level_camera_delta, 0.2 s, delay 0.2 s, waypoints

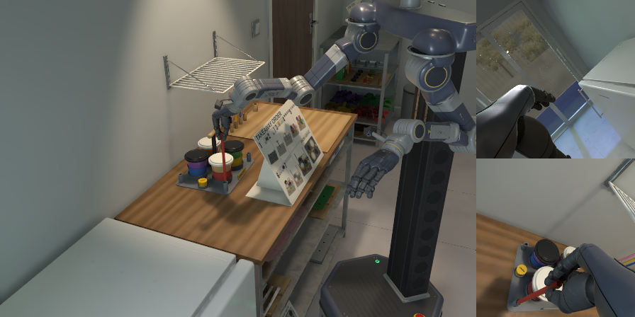R -97 764 1568, -4 100 -4, -69 0 72, 2, tips 15 36 124, 24 50 126, 6 55 126, -10 41 60, -21 40 55. L 302 723 1089, -36 87 -34, 63 50 59, 96, tips 15 12 123, 21 -106 124, 4 -106 125, -13 -107 122, -28 -104 102. Base. Camera 1009, -2 48 88, 100 5 0

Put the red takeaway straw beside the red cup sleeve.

R500503501499500501498t500505498i499498499m500497499r500500500l501500500 L500500501500500500500 B500500500
